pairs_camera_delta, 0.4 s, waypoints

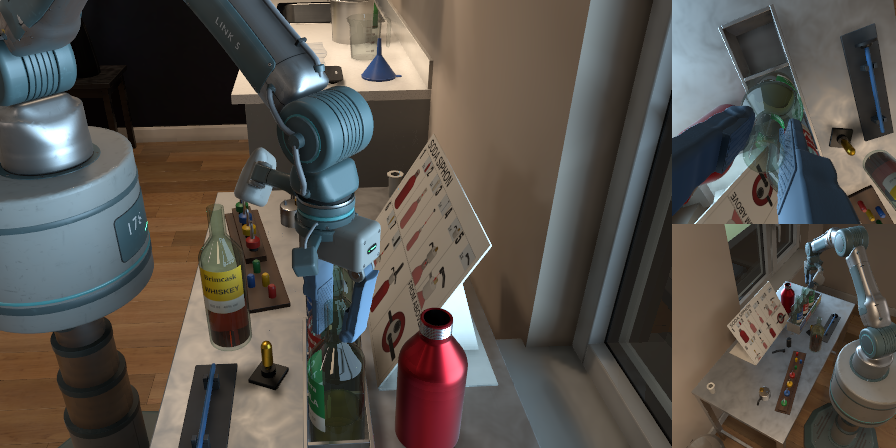R -12 118 742, 0 87 49, -83 -27 48, 27. Base. Camera 707, -1 -87 -50

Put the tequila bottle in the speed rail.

position x=+0 y=+1 z=+1 rotation rx=+0.1 ry=+0.0 rz=+0.1 grip=+20 | base forward=+0 left=+0 turn_left=+0.0
